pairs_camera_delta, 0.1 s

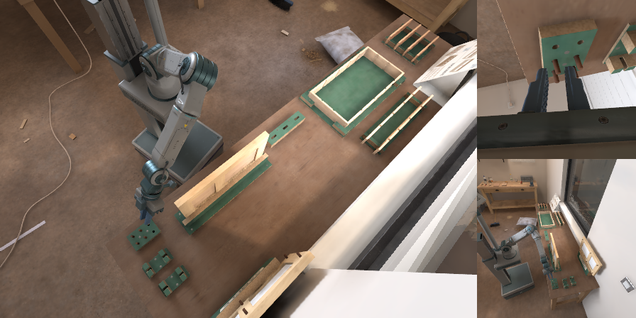R -352 226 943, -33 81 48, 74 54 -40, 19. Base. Camera 1041, 5 -39 -92

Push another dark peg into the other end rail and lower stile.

position x=-14 y=+19 z=-10 rotation rx=+0.8 ry=-9.5 rz=-1.4 | base forward=+0 left=+0 turn_left=+0.0
